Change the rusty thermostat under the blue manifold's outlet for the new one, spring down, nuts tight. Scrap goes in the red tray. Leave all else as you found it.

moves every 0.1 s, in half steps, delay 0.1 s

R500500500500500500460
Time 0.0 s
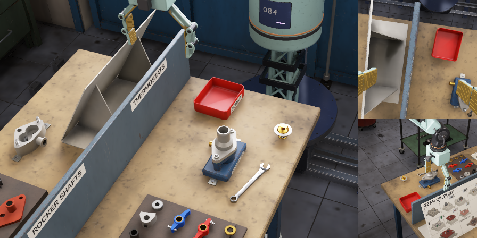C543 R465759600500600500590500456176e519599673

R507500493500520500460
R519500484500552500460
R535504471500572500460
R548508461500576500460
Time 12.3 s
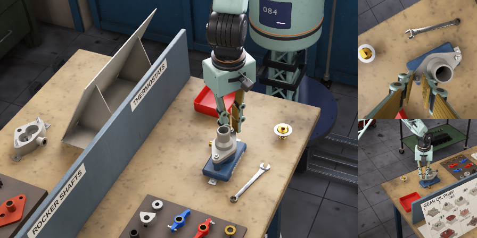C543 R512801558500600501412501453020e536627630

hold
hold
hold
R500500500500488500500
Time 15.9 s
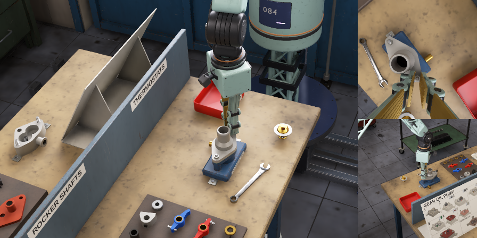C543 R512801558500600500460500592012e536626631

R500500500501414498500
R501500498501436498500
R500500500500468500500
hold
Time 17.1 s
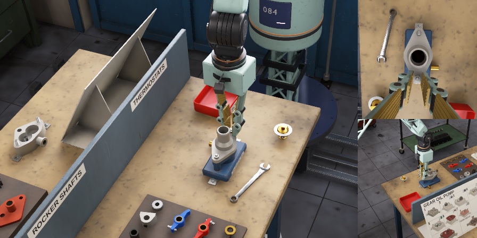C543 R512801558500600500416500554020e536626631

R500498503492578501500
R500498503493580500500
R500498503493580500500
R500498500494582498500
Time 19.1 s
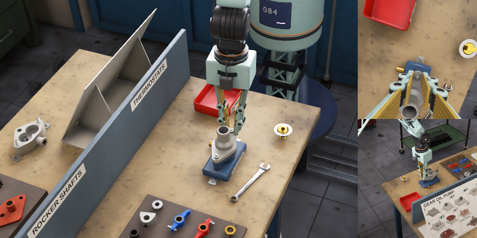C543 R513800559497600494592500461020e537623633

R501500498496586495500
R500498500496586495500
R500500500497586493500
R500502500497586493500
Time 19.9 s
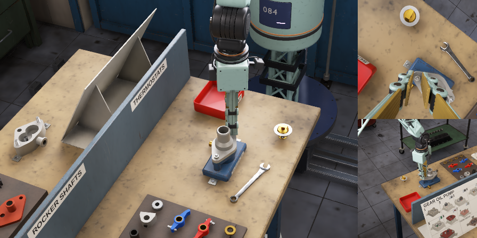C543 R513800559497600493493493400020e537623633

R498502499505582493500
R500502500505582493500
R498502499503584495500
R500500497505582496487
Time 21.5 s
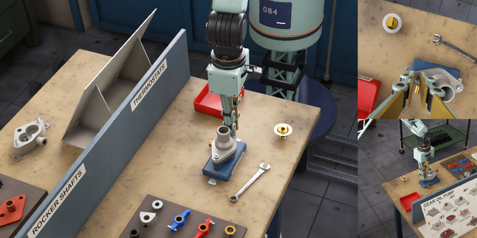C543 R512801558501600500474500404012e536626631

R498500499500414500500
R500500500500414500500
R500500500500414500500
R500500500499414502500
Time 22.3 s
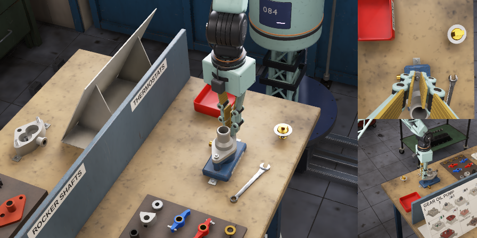C543 R512801558500600501583500444012e536626631

R500500500499414502500
R500500500500414500500
R498500499501414498500
R500500500500414500500
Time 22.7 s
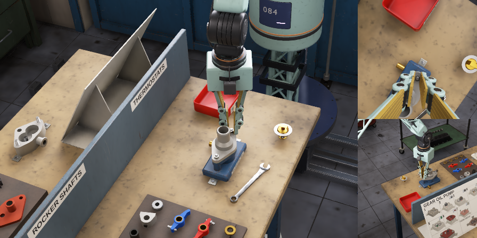C543 R512801558500600500600500503012e536626631

R500500500499414502500
R500500500499414502500
R500500500500414500500
R500500500500414500500
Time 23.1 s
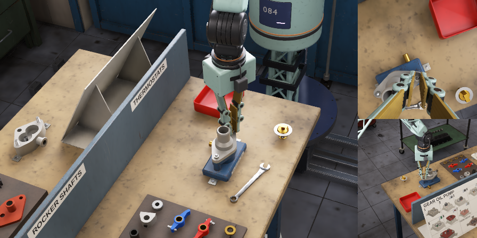C543 R512801558500600500579500561012e536626631

R500500500500414500500
R500500500502414501500
R500500500502414501500
R500500500500414500500
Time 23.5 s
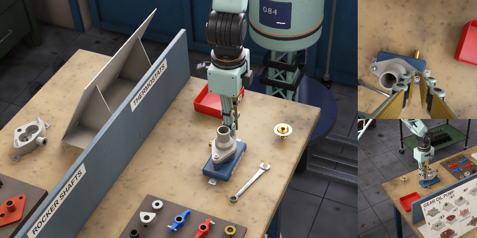C543 R512801558500600500529500596012e536626631

R500500500498414499500
R500500500500412500500
R500500500500414500500
R500500500500414500500
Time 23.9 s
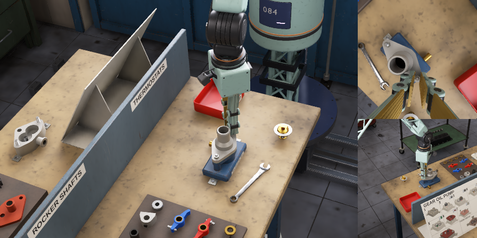C543 R512801558500600500467500594012e536626631

R500500500500414500500
R500500500500422500510
R500500500500452500508
R500500500500482500500
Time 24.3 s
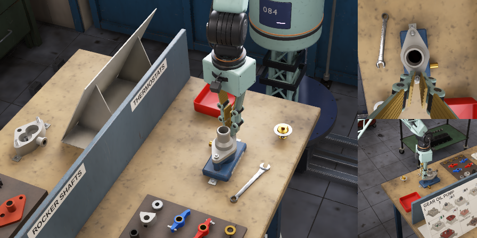C543 R512801558500600500420500559012e536626631

hold
R500500500500508500500
R500498500497536500500
R500498500494564501500
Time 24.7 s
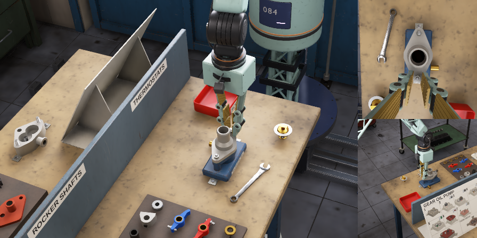C543 R512801558500600500416500554020e536626631

R502498501493580503500
R500498503492582501500
R500498503493580500500
R499498502494580498500
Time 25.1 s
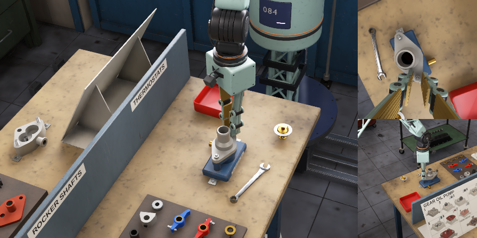C543 R512800558498600496453503588020e537624632

R500500500495582497500
R502500501495582497500
R500500500498584496500
R501500498499586494500
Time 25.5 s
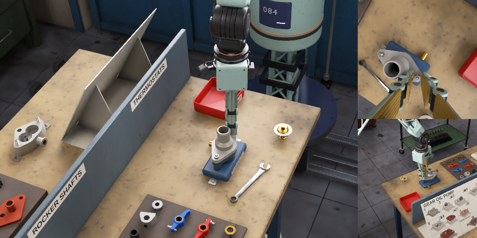C543 R512800559497600493510507599020e537623633

R501500498497586493500
R502500501496584495500
R500500500496586495500
R500500500497586493500
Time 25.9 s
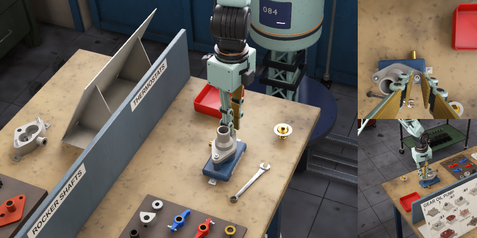C543 R513800559497600494566507575020e537623633

R500500500497586493500
R500500500499586494500
R500500500499586494500
R500500500498584496500
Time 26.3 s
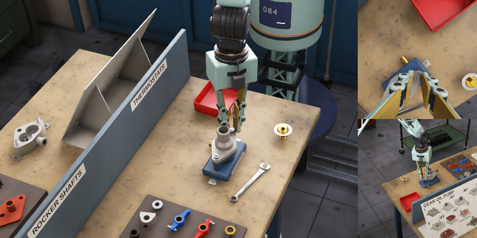C543 R513800559497600494597504522020e537623633

R500500500496584495500
R500500500496586495500
R499500502496588495500
R500500500497586493500
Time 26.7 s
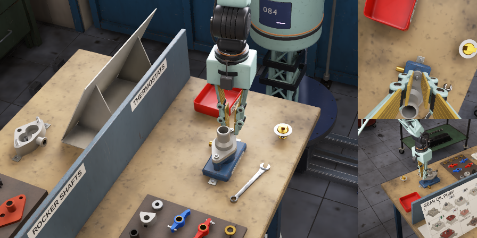C543 R513800559497600494592500462020e537623633

R500500500497586493500
R498500499497586493500
R500500500498586496500
R500500500498586496500
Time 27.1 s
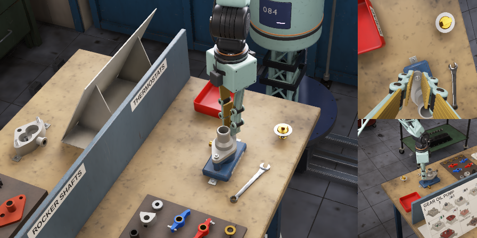C543 R512800559497600494552496415020e537623633

R500500500496586495500
R500500500497586493500
R500500500499584494500
R501502498502584494500
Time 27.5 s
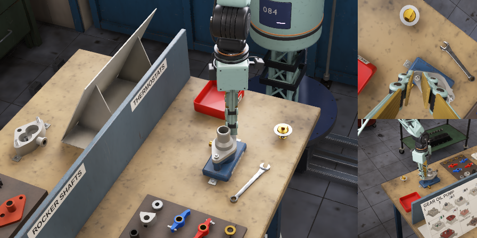C543 R512800559497600494493493400020e537623633

R501502498503584492500
R498504499505582493500
R498502499505582496500
R498502499505580496500
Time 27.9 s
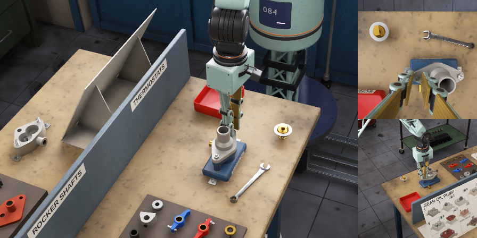C543 R512800558499600497437497422020e536625632

R500500500502556497500
R500500500501524498500
hold
R500500500500500500500
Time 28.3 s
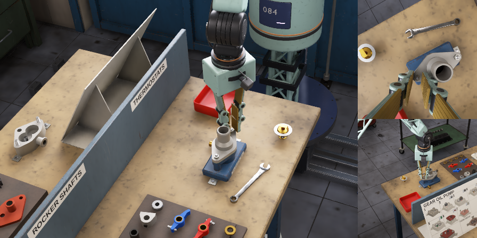C543 R512801558500600500412500453020e536626631

R500500500500500500487
hold
hold
hold
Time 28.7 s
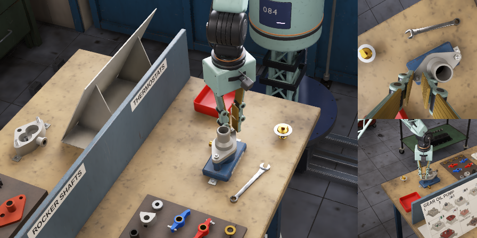C543 R512801558500600500412500453020e536626631

hold
hold
R500500500500498500500
R500500500500472500500
R500500500500440500500
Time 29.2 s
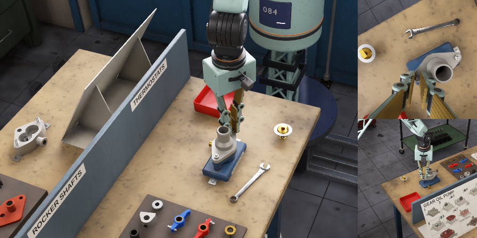C543 R512801558500600500412500453012e536626631

R500500500500422500500
R500500500500416500500
R500500500500414500500
R500500500500414500500
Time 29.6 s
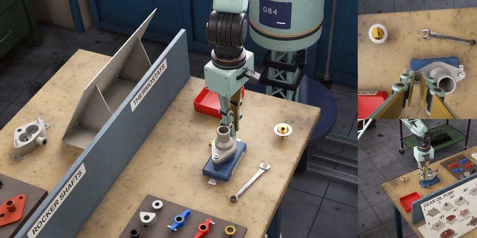C543 R512801558500600500445500416012e536626631

R500500500500414500500
R500500500500414500500
R498500499500414500500
R498500499500414500500
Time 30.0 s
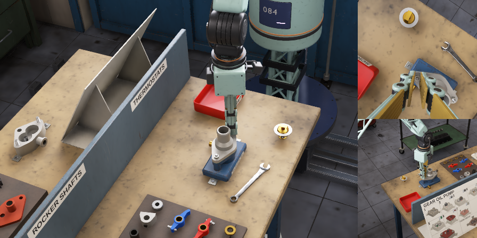C543 R512801558500600500497500400012e536626631

R498500499500414500500
R500500500500414500500
R500500500500414500500
R500500500500414500500
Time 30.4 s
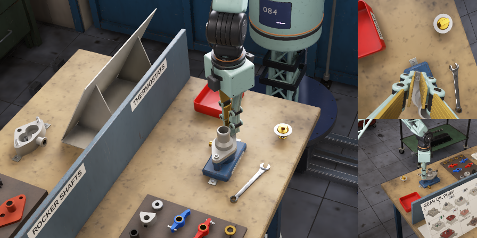C543 R512801558500600500562500421012e536626631

R498500499499414502500
R498500499500414500500
R500500500500414500500
R500500500500414500500
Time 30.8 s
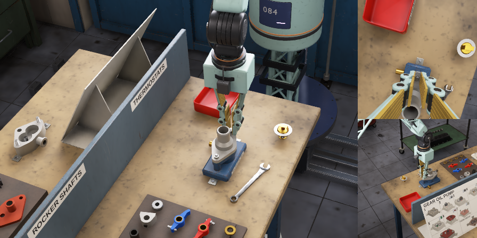C543 R512801558500600500596500472012e536626631

R500500500499414502500
R500500500500414500500
R500500500500414500500
R500500500500414500500
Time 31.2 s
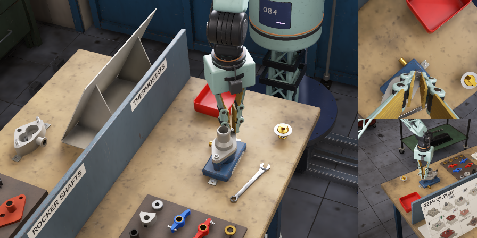C543 R512801558500600500597500526012e536626631

R500500500499414502500
R500500500500414500500
R500500500500414500500
R500500500500414500500
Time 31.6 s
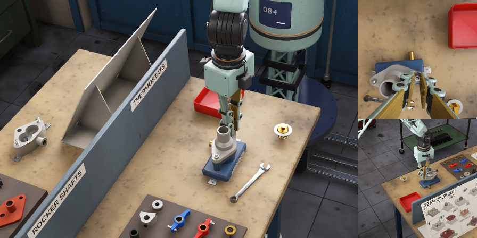C543 R512801558500600500557500582012e536626631

R500500500500414500500
R500500500500414500500
R500500500500414500500
R500500500499414502500
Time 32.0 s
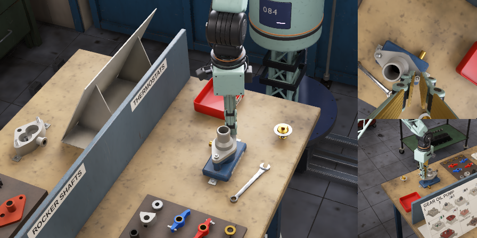C543 R512801558500600500506500600012e536626631

R500500500500414500500
R500500500500412500500
R500500500500414500500
R500500500500422500510
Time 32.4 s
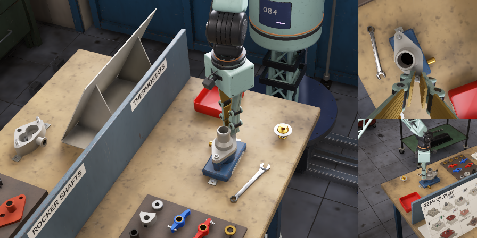C543 R512801558500600500440500580012e536626631

R500500500500452500508
R500500500500482500500
hold
R500498500500508500500
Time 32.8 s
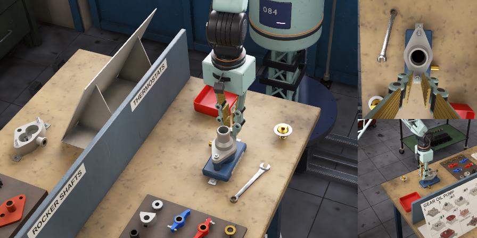C543 R512801558500600500415500552020e536626631

R500498500497536500500
R500498500494566501500
R502498501493580503500
R502498501494580501500
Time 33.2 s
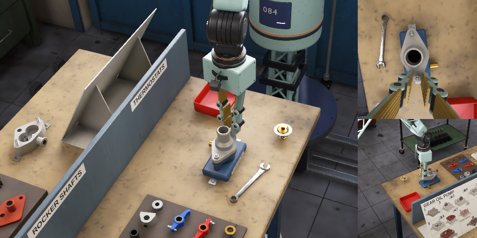C543 R512800558500600498430501571020e536625632

R502498501493580500500
R499500502493582500500
R500500503495582497500
R500500500496582495500
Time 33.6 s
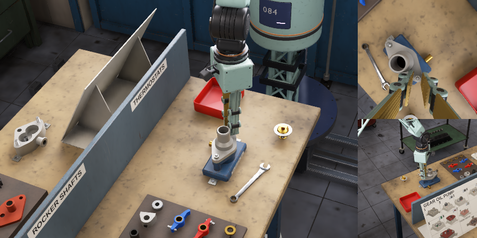C543 R512800559497600494481505598020e537623633

R500500500496582495500
R500500500498584496500
R500500500499586494500
R500500500497586493500
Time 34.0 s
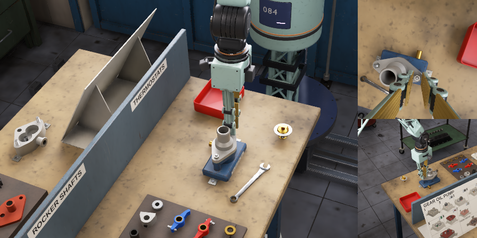C543 R512800559497600493540507592020e537623633

R500500500496586495500
R500500500496586495500
R501500498499586494500
R500500500499586494500
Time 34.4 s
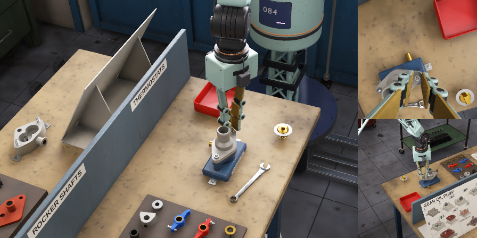C543 R512800559497600493586506551020e537623633

R500500500496586495500
R500500500496586495500
R500500500497586493500
R500500500497586493500
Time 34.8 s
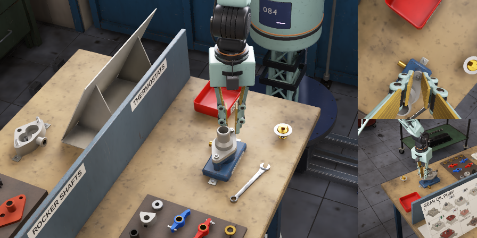C543 R512800559497600494600503499020e537623633

R500500500496586495500
R500500500498584496500
R500500500499586494500
R500502500497586493500
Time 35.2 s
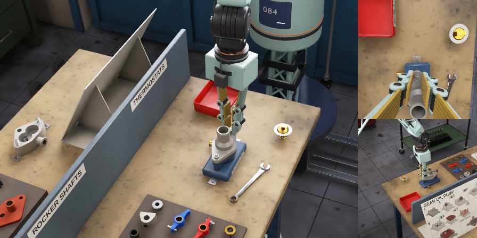C543 R512800559497600494576498435020e537623633

R500500500496586495500
R500500500496586495500
R500500500496586495500
R500498500497586493500
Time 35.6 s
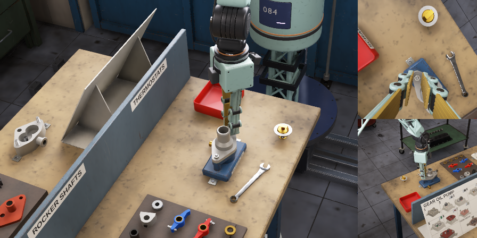C543 R512800558497600494524495403020e537623633

R500500500499584494500
R500502500502582494500
R500502500505582493500
R498502499505584493500
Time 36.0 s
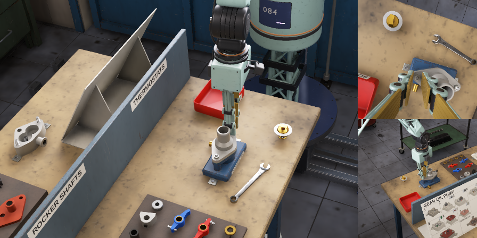C543 R512800559497600495463494407020e537623633

R498502499503584495500
R500502497505580496487
R501502498504556498500
R500502500501524498500
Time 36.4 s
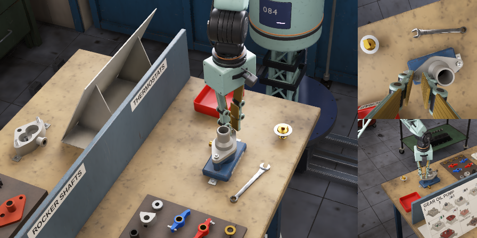C543 R512800558499600499417499444020e536625631

hold
R500500500500496500500
R500498500500472500500
R500498500500440500500
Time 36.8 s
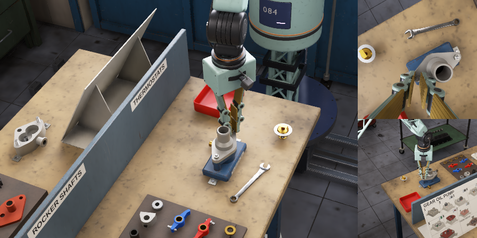C543 R512801558500600500412500453012e536626631

R500498500500420500500
R500498500502414501500
R500498500502414501500
R500498500500416500500
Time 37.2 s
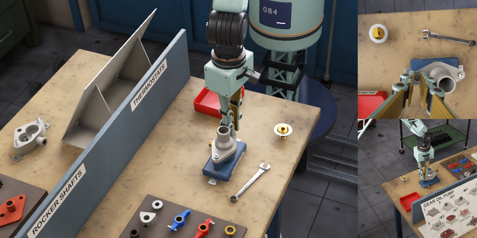C543 R512801558500600500446500416012e536626631

R500498500498416499500
R500498500500416500500
R498498499500416500500
R498498499502414501500
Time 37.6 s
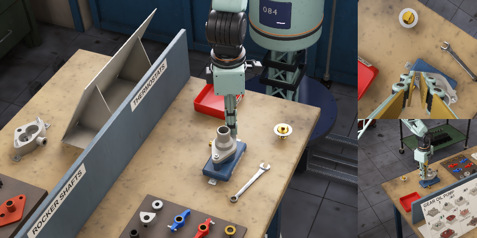C543 R512800558501600500504500400012e536626631

R498498499500416500500
R500498500499416502500
R500498500499416502500
R500498500500414500500
